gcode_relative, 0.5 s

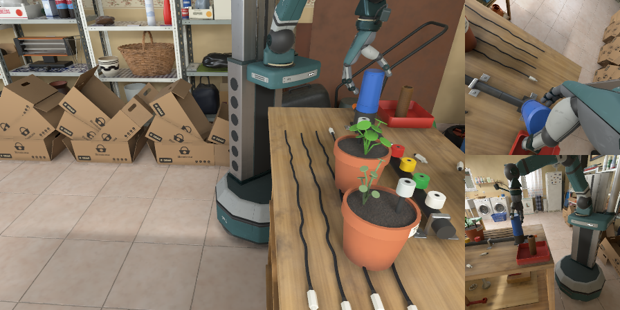R 604 -156 985, 49 34 -80, -66 -45 -60, 77, tips 15 1 124, 21 93 126, 4 93 125. Base. Camera 1096 -966 1249, -72 49 -50, 57 82 -1

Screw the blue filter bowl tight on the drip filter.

G91 G1 X2.9 Y-0.3 Z0.6 A0.2 B0.0 C62.9 S76.6
